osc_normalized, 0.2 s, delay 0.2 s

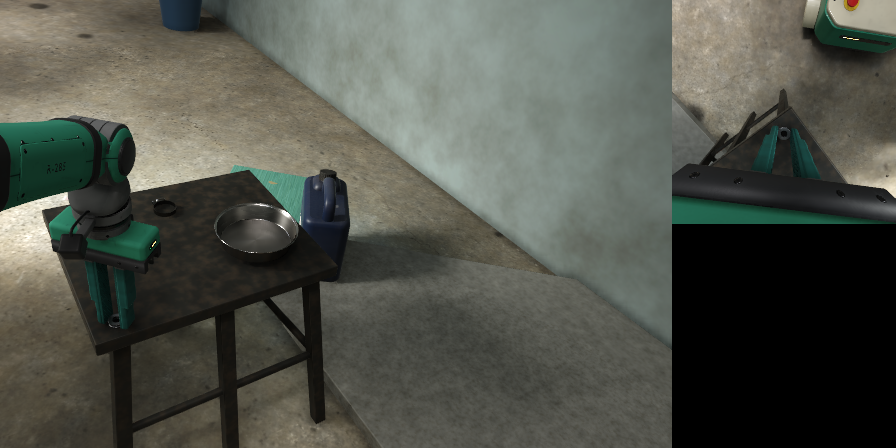R 430 -261 441, 0 0 -100, 0 100 0, 23. Camera -79 -600 1054, 81 7 -58, 19 -97 15

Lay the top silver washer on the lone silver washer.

[0.000, 0.000, 0.000, 0.000, 0.000, 0.000, 0.47]
